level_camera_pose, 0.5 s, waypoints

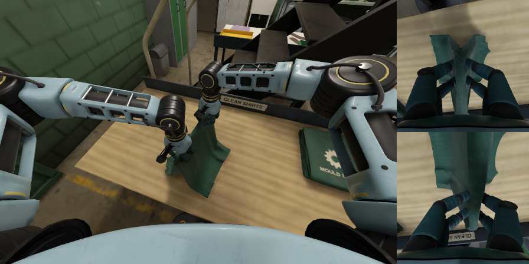R 45 456 383, 1 100 0, -88 1 48, 3, tips 19 7 127, 19 26 130, -19 25 129, -19 6 126. L -66 455 221, 0 100 0, -87 0 48, 4, tips 19 8 128, 19 -12 128, -19 -12 129, -19 9 128. Base. Head 0 54. Camera 697, 0 81 58, 100 0 0
R511614346501600500412501548003t500500500i500500500m500500500r500500500 L484614305500600500413500548004t500500500i500500500m500500500r500500500 B500500500 E500500

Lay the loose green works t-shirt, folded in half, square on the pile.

R511598346501600500412501548000t500517487i500465484m500466484r500526477 L483598305499600500413500548000t500480489i500531481m500532479r500469479 E499500
